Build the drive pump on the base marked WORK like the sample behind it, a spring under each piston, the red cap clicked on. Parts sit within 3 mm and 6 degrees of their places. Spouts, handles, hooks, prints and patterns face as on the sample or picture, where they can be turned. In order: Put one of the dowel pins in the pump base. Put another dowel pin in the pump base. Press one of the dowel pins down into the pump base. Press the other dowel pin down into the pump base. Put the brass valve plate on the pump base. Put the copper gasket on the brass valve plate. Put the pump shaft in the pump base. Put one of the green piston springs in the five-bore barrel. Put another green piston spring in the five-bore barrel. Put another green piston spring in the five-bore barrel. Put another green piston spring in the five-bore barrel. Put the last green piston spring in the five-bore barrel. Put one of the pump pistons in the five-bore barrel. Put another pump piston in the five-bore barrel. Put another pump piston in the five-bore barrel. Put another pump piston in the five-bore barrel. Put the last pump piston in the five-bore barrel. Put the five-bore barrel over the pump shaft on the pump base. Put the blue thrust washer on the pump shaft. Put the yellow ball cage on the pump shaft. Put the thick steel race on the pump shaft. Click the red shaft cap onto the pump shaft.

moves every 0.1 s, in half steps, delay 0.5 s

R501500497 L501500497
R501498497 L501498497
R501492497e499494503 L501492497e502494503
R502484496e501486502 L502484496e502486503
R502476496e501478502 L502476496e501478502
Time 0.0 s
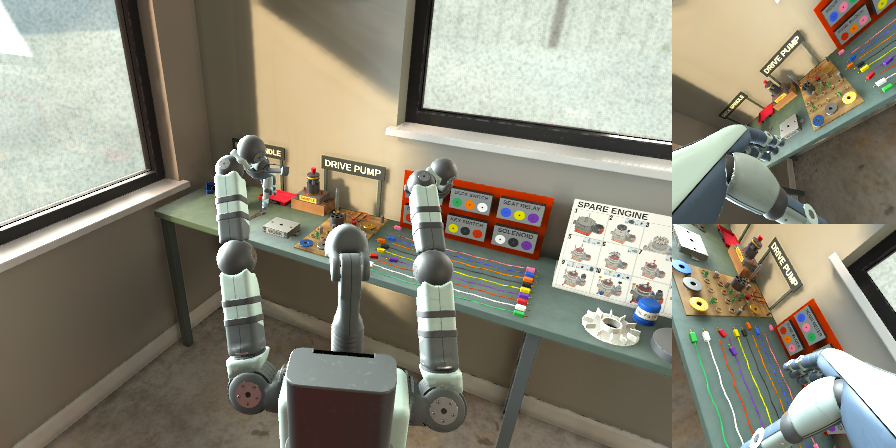C527 R565641547499600501508500600081t513490603i518589604m503590605r489590602e555639470 L451629544501600500491500400081t513510603i518411604m503411605r489410602e440638477

R501470497e501472504 L501470497e501472502
R501464497e501466504 L502462499e501464504
R502458499e501460504 L501456497e501460504
R502450499e501458504 L501450497e503458505
R501444497e500460507 L501444497e506460508
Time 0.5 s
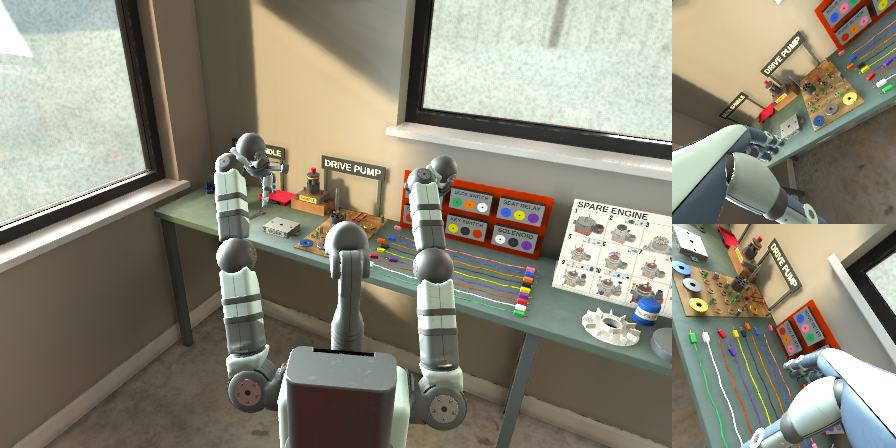C527 R565639547500600500508500600081t513490603i518589604m503590605r489590602e555638470 L451627544501600499491499400081t513510603i518411604m503411605r489410602e440637477

R501446497e499460506 L503448498e506460508
R501454497e501460504 L503452498e503460505
R501458497e499460503 L501456497e501458502
R501456497e499458503 L501456497e499458503
R501456497e499458503 L501456497e499458503
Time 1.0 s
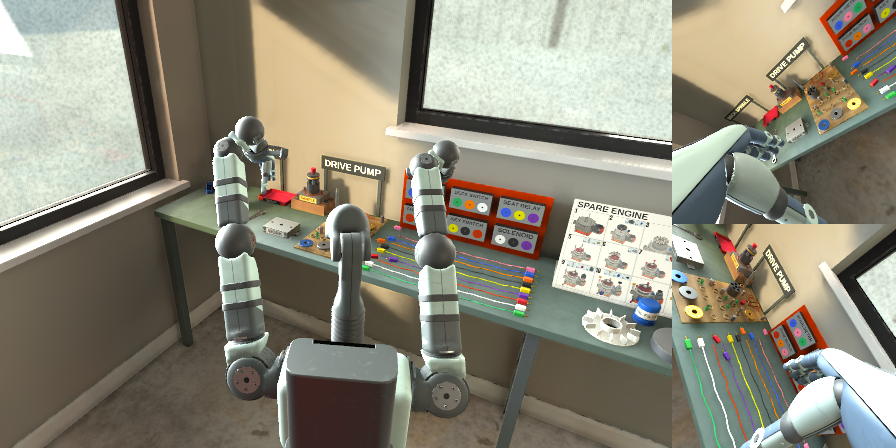C527 R565628547500600500509500600081t513490603i518589604m503590605r489590602e555628471 L450616544501600499491499400081t513510603i518411604m503411605r489410602e440627477

R501458497e501458502 L501458497e499458503
R501458497e499460503 L501456497e499460503
R502458496e501460504 L501458497e499460503
R502454496e501460504 L502454496e502458503
R501456497e499460503 L501456497e499458503
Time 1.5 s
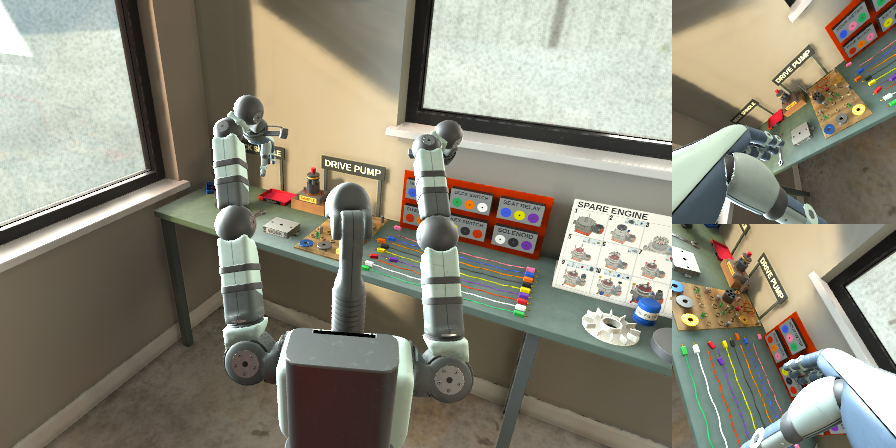C527 R565616547500600500509500600081t513490603i518589604m503590605r489590602e555617471 L451604544501600499491499400081t513510603i518411604m503411605r489410602e441616477

R501458497e501458502 L502458496e499458503
R501456497e499458503 L501456497e501458504
R501456497e501458504 L501454497e499458503
R501454497e501458504 L502454496e502458503
R501456497e499458503 L502456496e501458502
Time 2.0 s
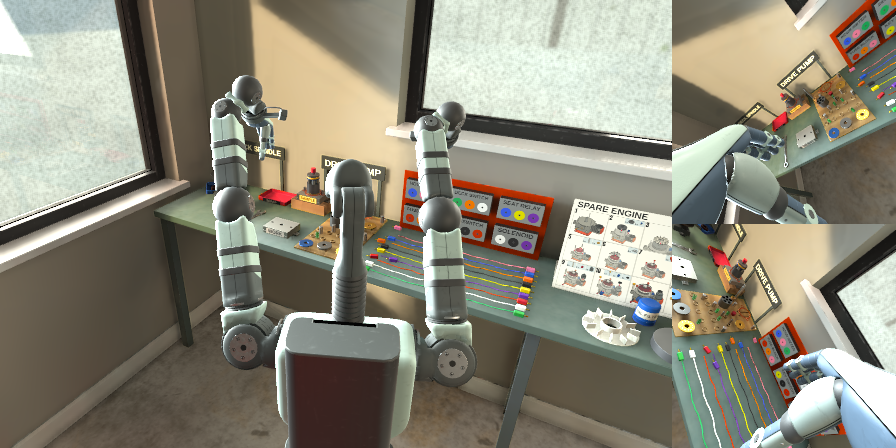C527 R565604547500600500509500600081t513490603i518589604m503590605r489590602e555606471 L451592544501600499491499400081t513510603i518411604m503411605r489410602e441605477

R502458496e501458502 L501458497e499458503
R502456496e501460504 L501456497e501458504
R502456496e501458504 L501456497e501458504
R501456497e501458504 L502454496e502458503
R501458497e501458502 L502456496e501458502
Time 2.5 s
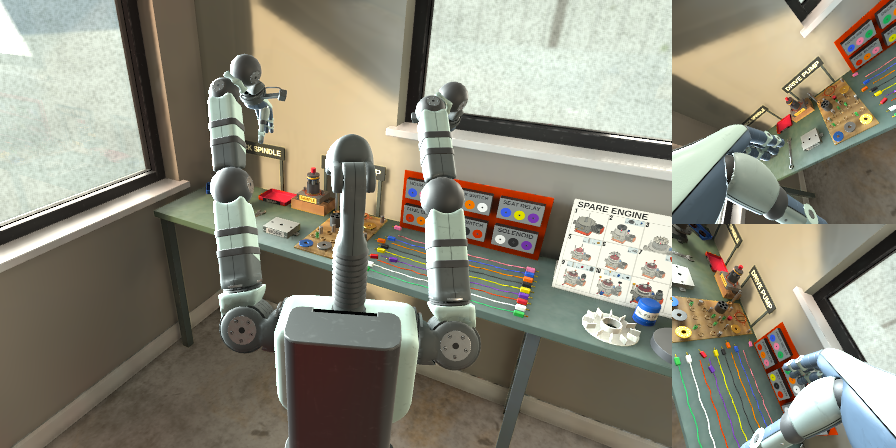C527 R565593547500600500509500600081t513490603i518589604m503590605r489590602e555594471 L451581544501600499491500400081t513510603i518411604m503411605r489410602e441593477

R502456496e499460503 L502456496e502458503
R502454496e501460504 L502456496e501460504
R501456497e501460504 L501456497e501460504
R501458497e499460503 L501456497e501458504
R499458496e499458503 L501458497e499458503
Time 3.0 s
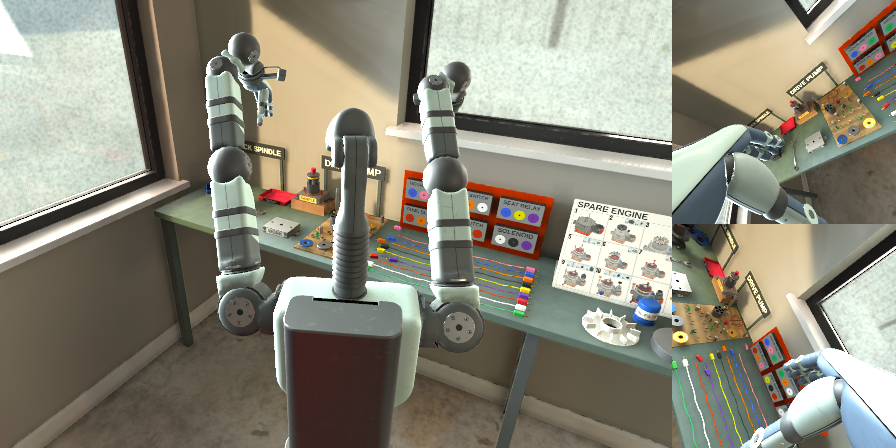C527 R565582547500600500508500600081t513490603i518589604m503590605r489590602e555583471 L450570544501600499491499400081t513510603i518411604m503411605r489410602e441582477

R499456496e499458503 L502456496e499458503
R502454496e501458504 L501454494e502458503
R502456496e501458504 L501454494e501458502
R502458496e501460504 L501458497e499458503
R501456497e501458504 L501456497e501458504
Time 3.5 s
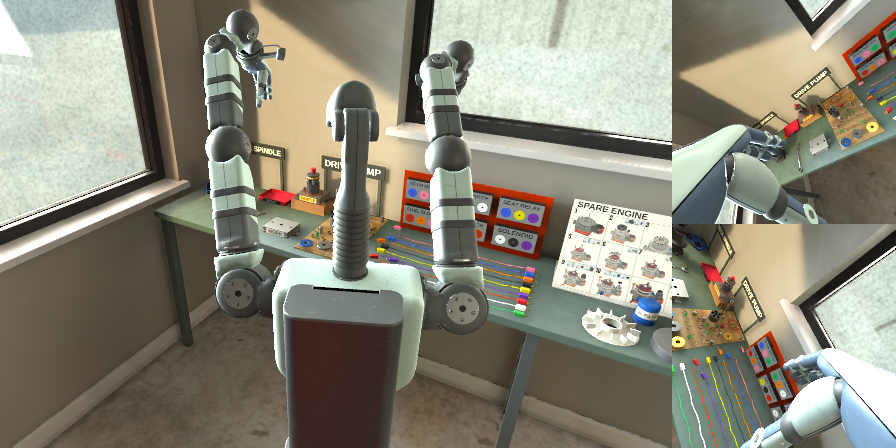C527 R565571547500600500509500600081t513490603i518589604m503590605r489590602e555572471 L451559544501600499491499400081t513510603i518411604m503411605r489410602e441570477

R501458497e501458502 L501458497e499458503
R501464497e501458502 L502462496e498458501
R502470496e501458502 L502470496e494458499
R502476496e501470502 L502476496e497468499
R501484494e501484502 L501484497e499484503
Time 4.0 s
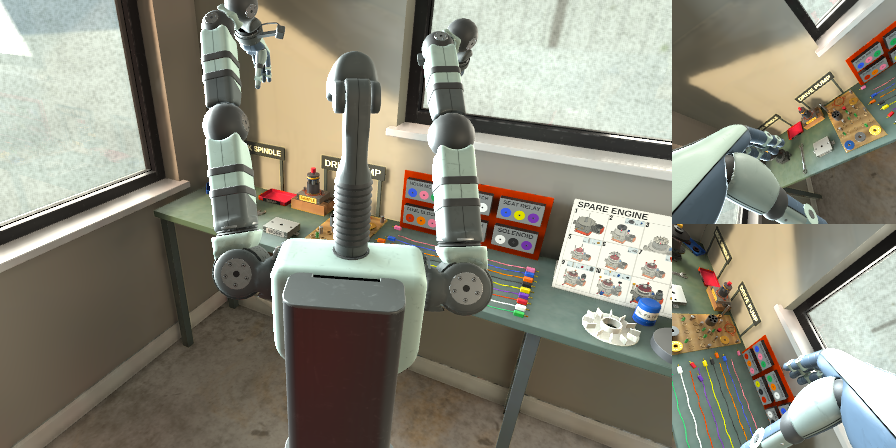C527 R565559547500600500508500600081t513490603i518589604m503590605r489590602e555560471 L450547544500600499491499400081t513510603i518411604m503411605r489410602e441559477

R502492496
L502496496
hold
hold
hold
